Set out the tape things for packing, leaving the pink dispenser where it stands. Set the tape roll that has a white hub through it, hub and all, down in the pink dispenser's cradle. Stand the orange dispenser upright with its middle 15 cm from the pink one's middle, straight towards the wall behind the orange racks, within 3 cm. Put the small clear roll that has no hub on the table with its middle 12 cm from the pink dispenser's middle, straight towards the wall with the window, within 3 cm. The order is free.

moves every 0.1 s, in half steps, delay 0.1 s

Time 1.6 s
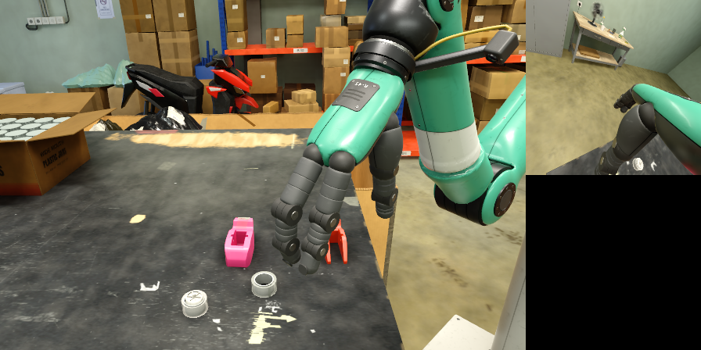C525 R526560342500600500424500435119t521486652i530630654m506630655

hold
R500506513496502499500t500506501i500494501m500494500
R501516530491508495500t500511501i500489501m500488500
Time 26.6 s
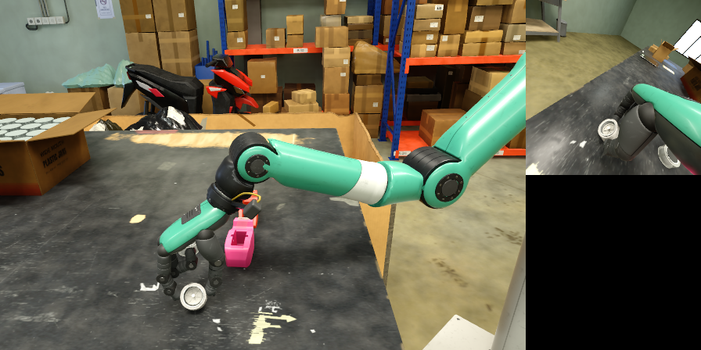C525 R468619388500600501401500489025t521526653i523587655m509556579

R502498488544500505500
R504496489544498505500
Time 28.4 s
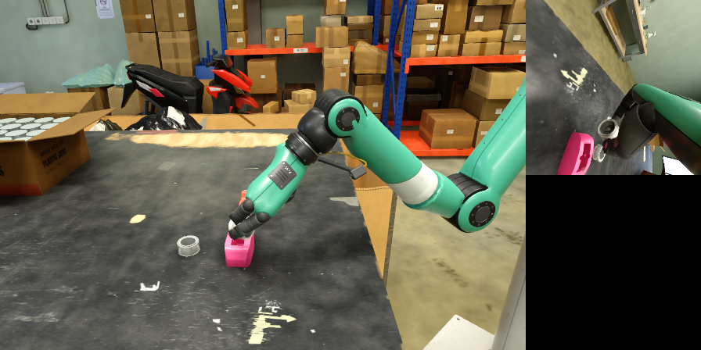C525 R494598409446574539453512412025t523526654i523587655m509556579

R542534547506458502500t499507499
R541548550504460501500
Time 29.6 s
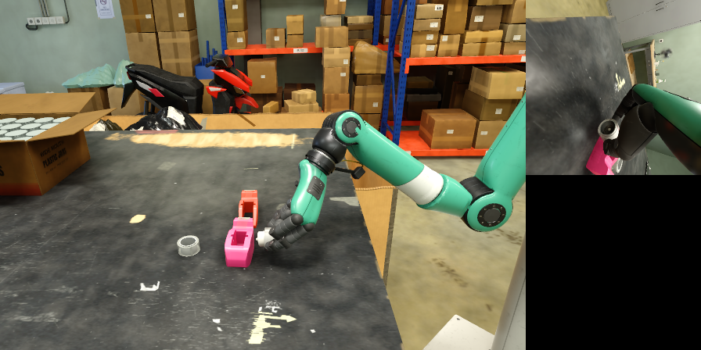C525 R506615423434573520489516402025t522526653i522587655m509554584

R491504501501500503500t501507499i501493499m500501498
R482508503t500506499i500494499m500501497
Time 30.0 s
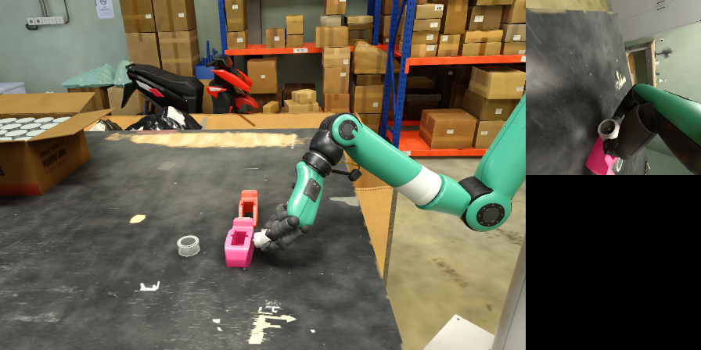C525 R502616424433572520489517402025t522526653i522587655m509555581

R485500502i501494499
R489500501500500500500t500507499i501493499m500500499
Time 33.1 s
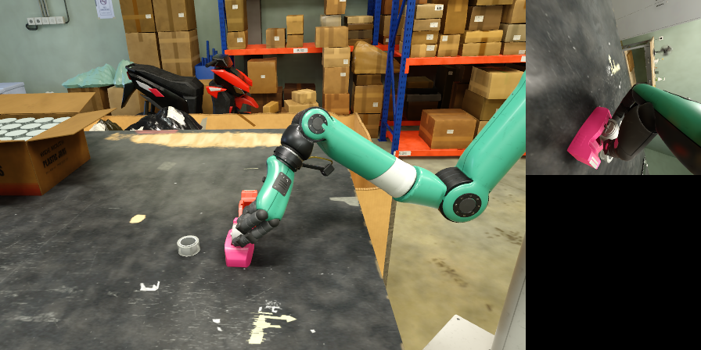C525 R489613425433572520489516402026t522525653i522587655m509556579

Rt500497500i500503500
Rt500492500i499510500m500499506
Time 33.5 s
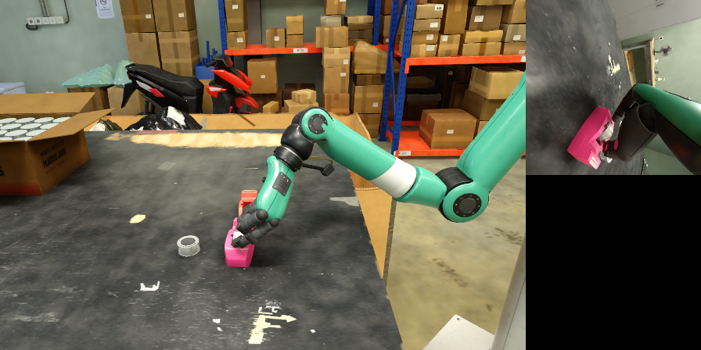C525 R489613425433572520489516402035t521519653i522595655m509555583

Rt500493500m500500507
hold
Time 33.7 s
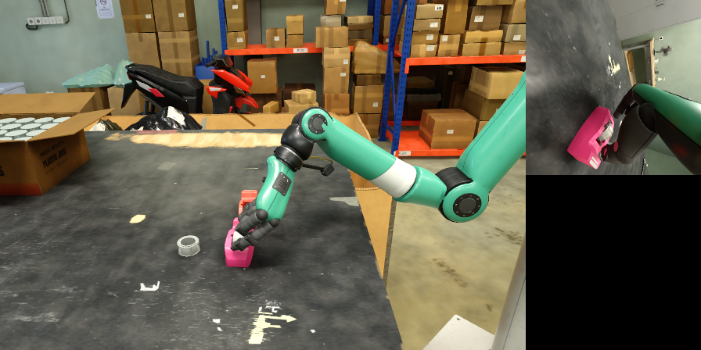C525 R489613425433572520489516402048t521511653i521605654m509554589

Rm500501503
hold
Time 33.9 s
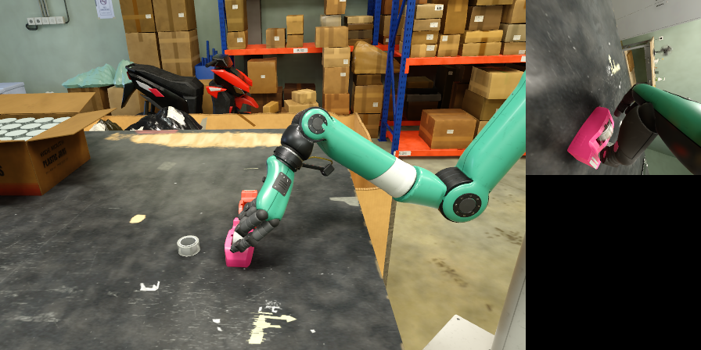C525 R489613425433572520489516402051t521510653i521607654m509554592

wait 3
R500498500
R500496500
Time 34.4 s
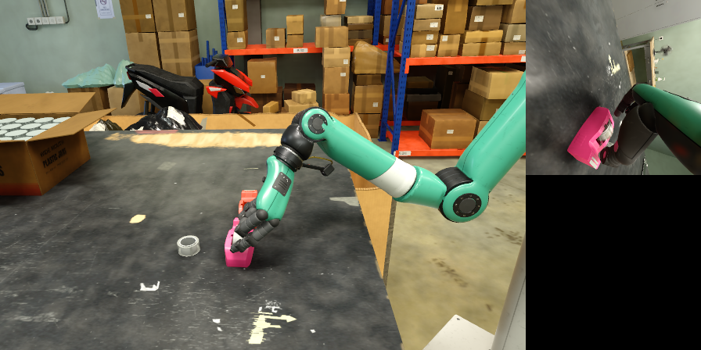C525 R489613425433572520489516402051t521510653i521607654m509555593

R502492501
R504484499
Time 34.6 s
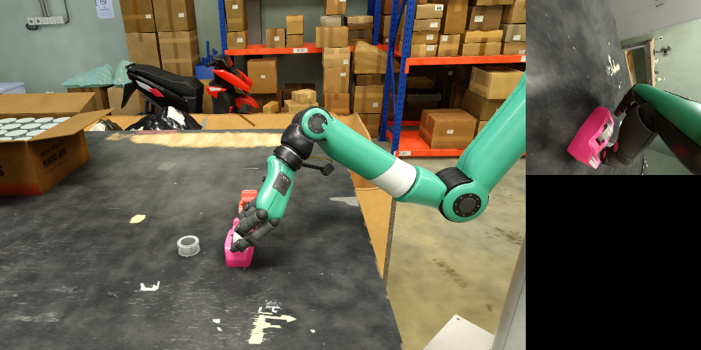C525 R489612425433572520489516402051t521510653i521607654m509555593

R507470498
R511458499
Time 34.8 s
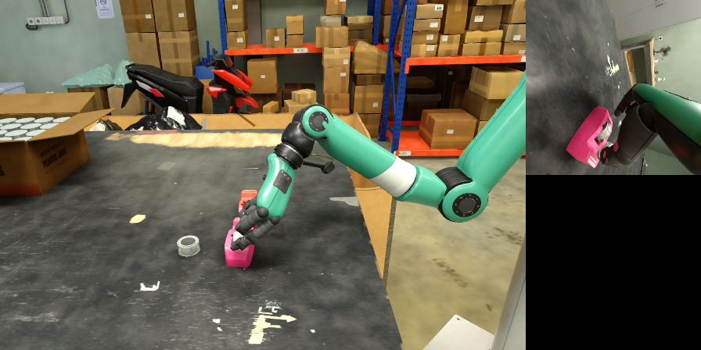C525 R489610425433571520489516402051t521510653i521607654m509555593

R521446500496500501500
R534434498487500500500
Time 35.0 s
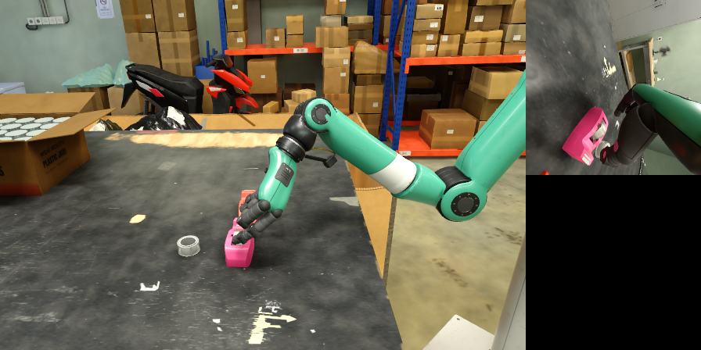C525 R491605425433571519489516402051t521510653i521607654m509555593

R543432497485500500500
R545438497483500501500
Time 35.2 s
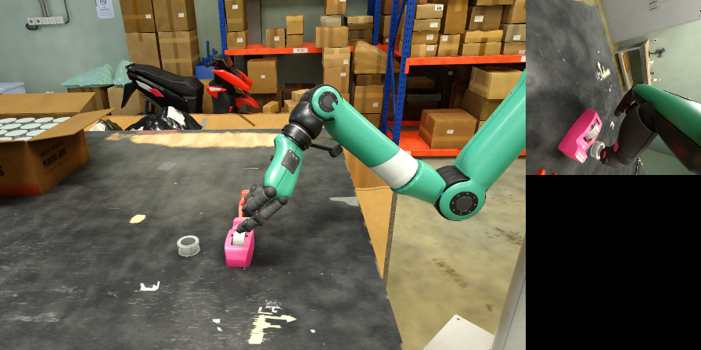C525 R495597424432572516489511401051t521510653i521607654m509555593

R540450500485500502500
R532464499489500501500
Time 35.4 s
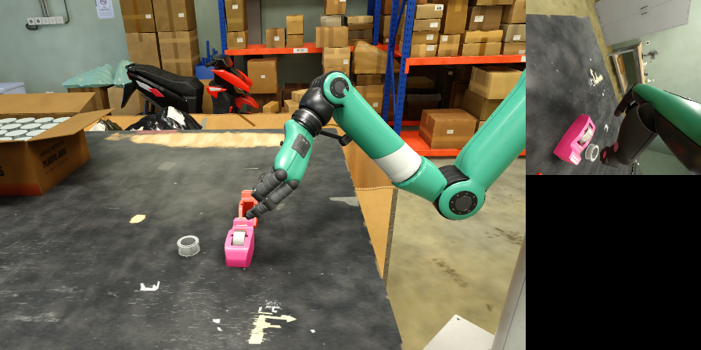C525 R500591424432572511488504401051t521510653i521607654m509555593

R519478500492500500500
hold
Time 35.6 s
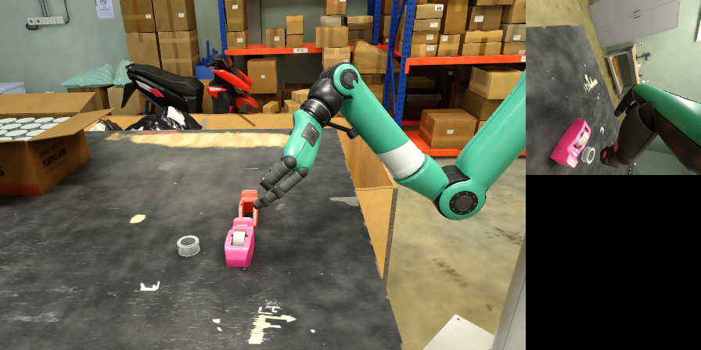C525 R503587423431572509489501401051t521510653i521607654m509555593

R500498500
R501500498
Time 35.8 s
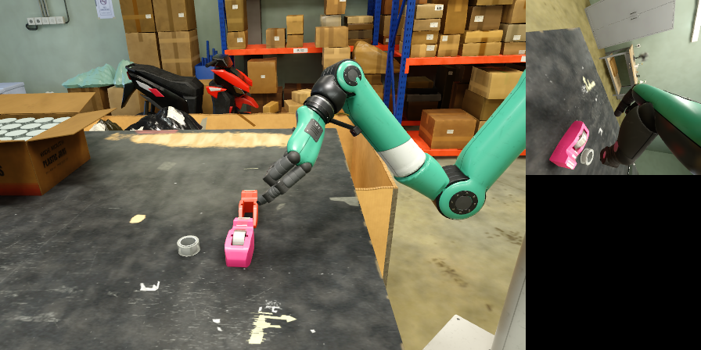C525 R504587424432573508488500401051t521510653i521607654m509555593

hold
hold
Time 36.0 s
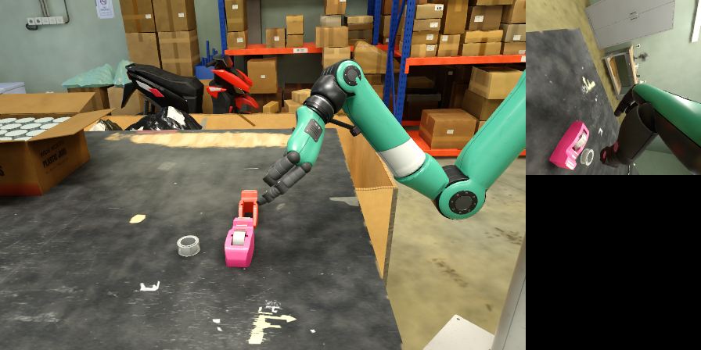C525 R504587424432573508488500401051t521510653i521607654m509555593

hold
hold
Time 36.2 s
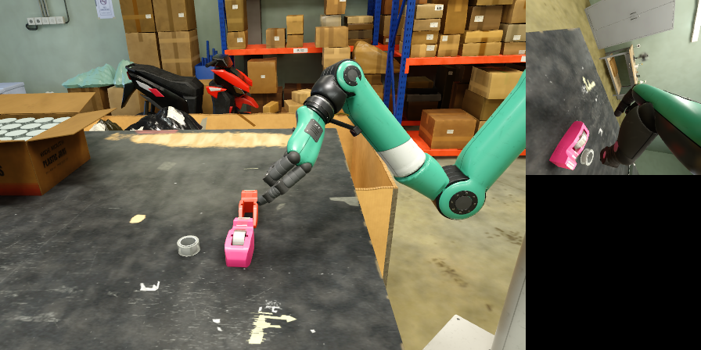C525 R504587424432573508488500401051t521510653i521607654m509555593

hold
hold
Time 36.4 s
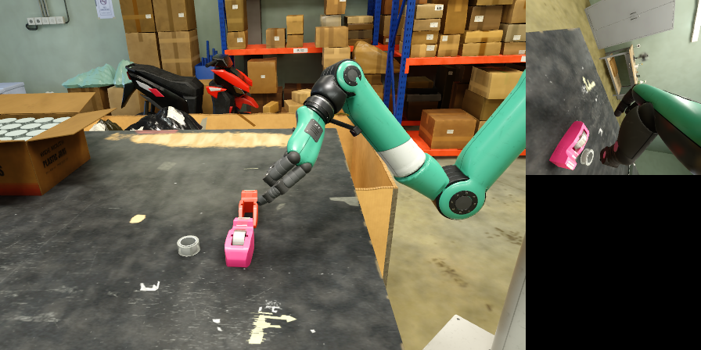C525 R504587424432573508488500401051t521510653i521607654m509555593

hold
hold
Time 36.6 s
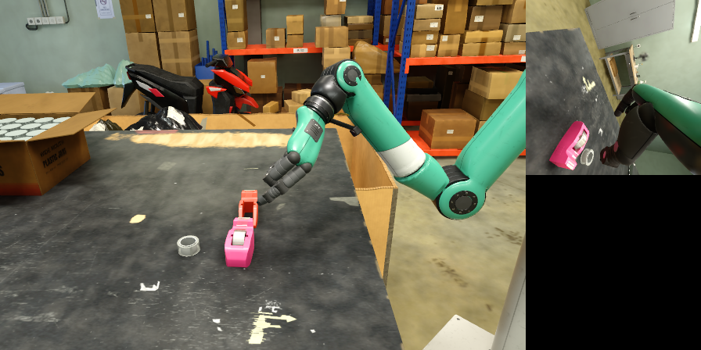C525 R504587424432573508488500401051t521510653i521607654m509555593

done
